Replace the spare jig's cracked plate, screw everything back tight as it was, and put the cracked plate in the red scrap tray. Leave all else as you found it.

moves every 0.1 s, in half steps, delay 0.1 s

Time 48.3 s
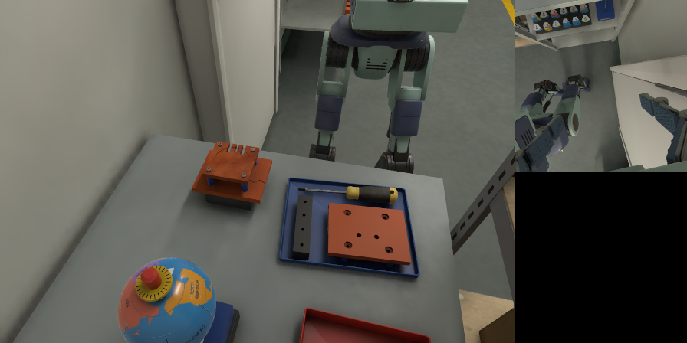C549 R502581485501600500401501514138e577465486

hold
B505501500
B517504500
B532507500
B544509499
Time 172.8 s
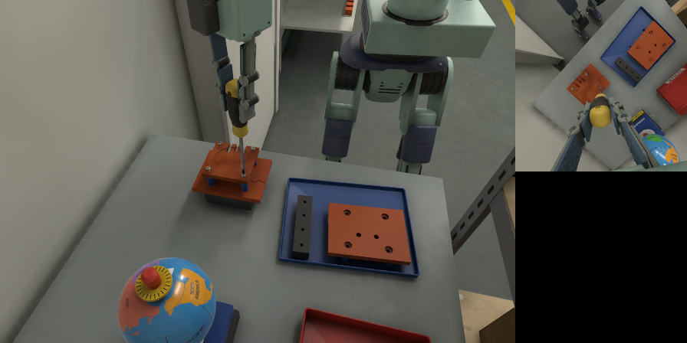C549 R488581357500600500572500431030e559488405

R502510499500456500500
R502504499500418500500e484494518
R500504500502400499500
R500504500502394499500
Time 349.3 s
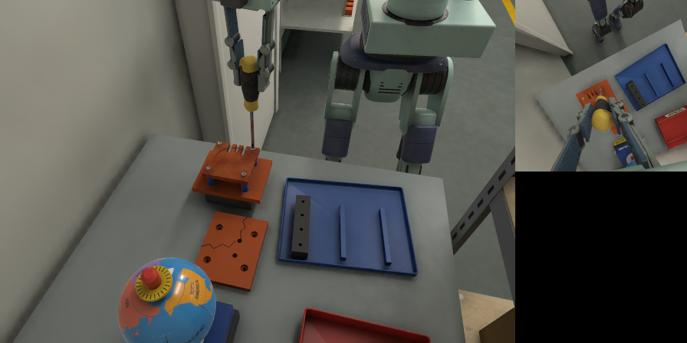C549 R494581375500600500590500457032e517502459

R500508497500584500500
R500508497500602500500
R500508497500604500500e522472485
R500508497500606500500e522474485
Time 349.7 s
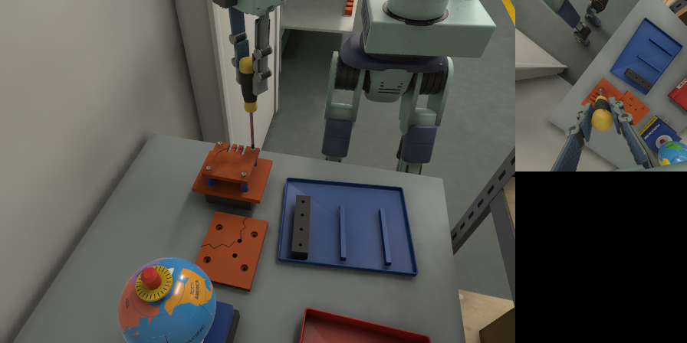C549 R494581375500600500549500413032e522495456

R499508496499604498500e525474483
R499508496499606498500e528474480
R499508496500606500500e527476479
R498508497500606500500e525478480
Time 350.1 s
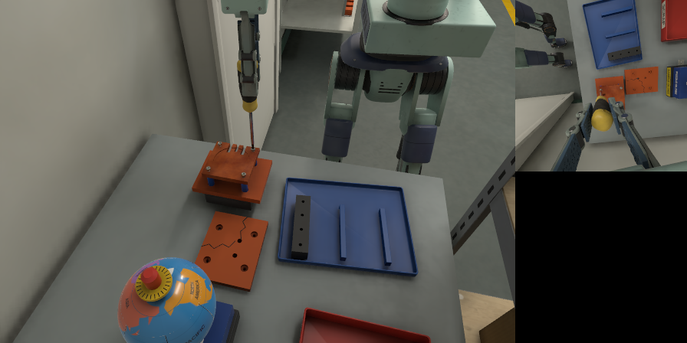C549 R494581374500600500473500404032e528489452

R497508500499606498500e525478480
R497508500499604498500e525480480
R499508498500608500500e524482479
R499508498500604500500
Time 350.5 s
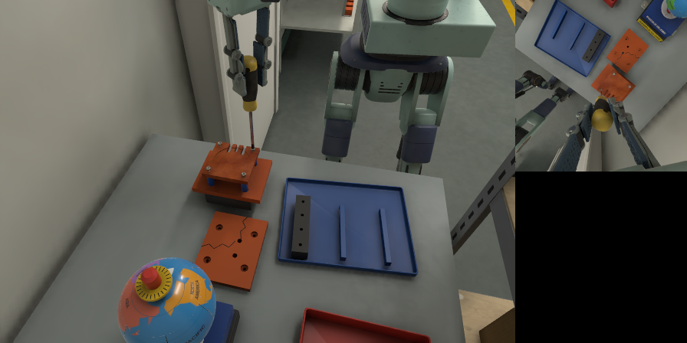C549 R494581374500600500412500452032e533485447

R497508500499606498500
R498508501499606498500
R498508501499604498500
R498508501499606498500e519490485
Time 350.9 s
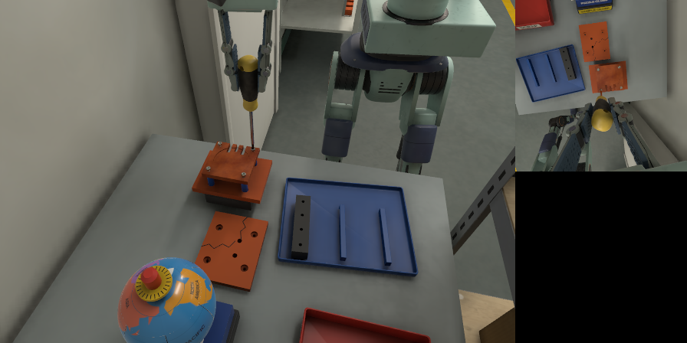C549 R493581374500600500404500529032e539481443

R501508502499606498500e516492485
R501508502500606500500e518492484
R501508502499606498500e518492484
R501508502499606498500e518492484
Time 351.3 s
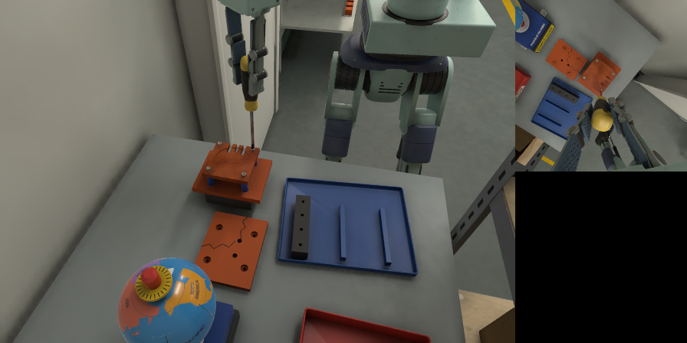C549 R493581375500600500454499589032e543479439

R501508502499608498500e516494485
R503508500499604498500e517494486
R503508500499604498500e517494486
R503508500499604498500e516494485
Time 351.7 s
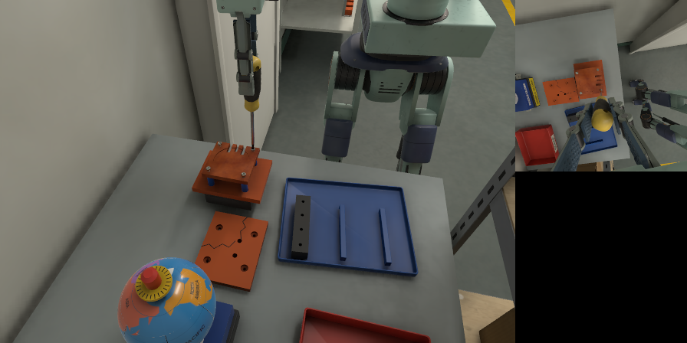C549 R493581375500600500531500595032e547478436

R504508499497606500500e517496486
R504506499498608501500e516496488
R504506499499604498500
R502506499499606498500
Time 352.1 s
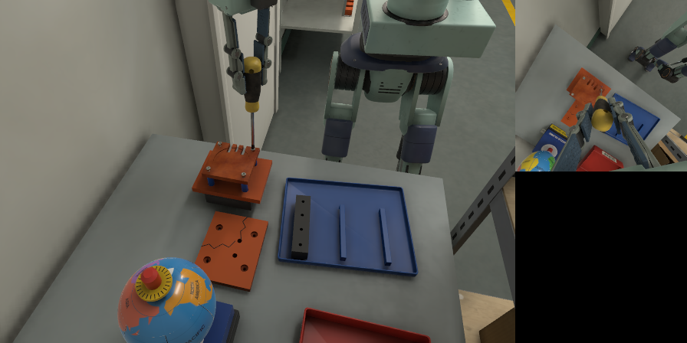C549 R494581375500600500590500544032e550477433

R503506498499606498500
R505506496500604500500
R503506498498598501500
R502506499497562500500
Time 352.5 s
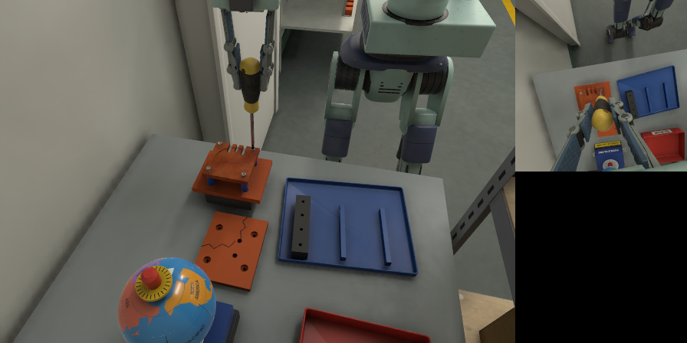C549 R494581375500600500595500468032e554476429

hold
R500504497500504500500
hold
hold
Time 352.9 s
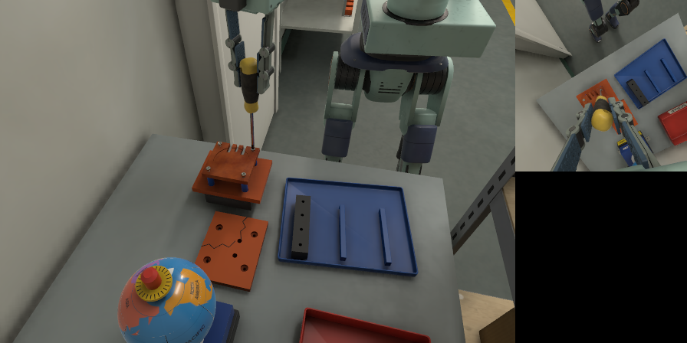C549 R494581375500600500587500451032e554476429

R500496500499492498500
R500490500500476500500
R500490500500442500500e491498515
R498494501500408500500e485500520
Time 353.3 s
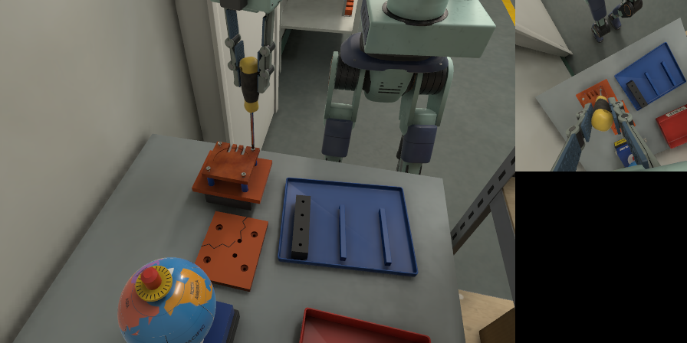C549 R494580375500600500593500464032e554476430

R495498504500394500500
R496500501500390500500
R497500500501392502500
R497500500501392502500e481506515
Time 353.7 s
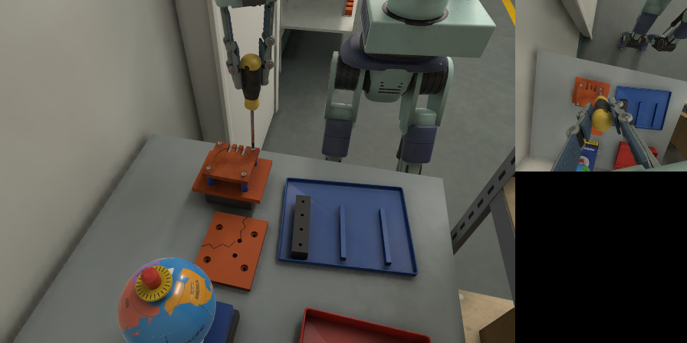C549 R494580375500600500591500542032e551477433

R497500500502390499500
R496498498502392499500
R498500497500390500500
R499500496501390502500e481506518
